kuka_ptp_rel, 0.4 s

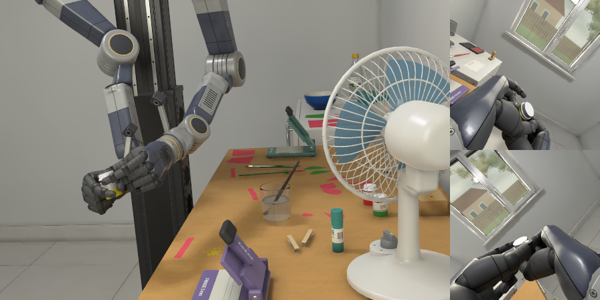R joints -79 40 125 30 128 -64 -115, 486 88 165, 80 60 -8, 60 -78 14, 0, tips 29 37 121, 17 52 122, 6 46 60, -10 43 56, -22 42 51. L joints -20 -13 11 78 140 -20 -67, 474 72 195, 48 -83 -30, -88 -47 -10, 34, tips 15 -13 124, 15 -80 125, 6 -45 71, -10 -40 64, -21 -40 56. Torso joints 757. Camera 1439 460 462, -96 -16 -22, -15 99 -8

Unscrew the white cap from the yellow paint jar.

R: SET_thumb({thumb_x -1.1, thumb_y -0.5, thumb_z 1.2})
R: SET_middle({middle_x 1.0, middle_y 0.8, middle_z -1.1})
L: PTP_REL {A1 -0.01, A2 0.00, A3 0.02, A4 0.01, A5 -0.05, A6 0.00, A7 0.05}
L: GRIP(29.3)
L: SET_middle({middle_x 0.0, middle_y 1.2, middle_z 0.4})
L: SET_ring({ring_x 0.2, ring_y -0.2, ring_z 5.5})
L: SET_little({little_x -0.6, little_y -0.1, little_z 2.6})
